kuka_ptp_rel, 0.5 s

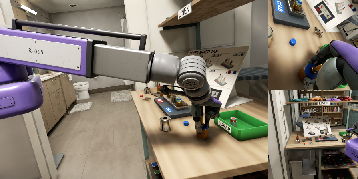R joints 41 75 122 38 -62 -78, 587 -325 36, 0 0 -100, 92 38 0, 27, tips 15 25 122, 24 67 123, 6 67 123, -8 29 64, -17 31 56. Torso joints 692. Base. Camera 180 -666 304, 45 87 -22, 87 -48 -13

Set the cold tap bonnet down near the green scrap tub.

PTP_REL {A1 0.04, A2 -0.13, A3 0.8, A4 0.14, A5 0.07, A6 0.03}
GRIP(33.8)
SET_thumb({thumb_x -0.2, thumb_y -9.3, thumb_z 1.3})
SET_index({index_x 0.2, index_y 7.8, index_z 1.1})
SET_middle({middle_x 0.0, middle_y 7.6, middle_z 1.2})
SET_ring({ring_x 1.1, ring_y -0.5, ring_z 2.1})
SET_little({little_x 0.2, little_y 0.3, little_z -1.7})
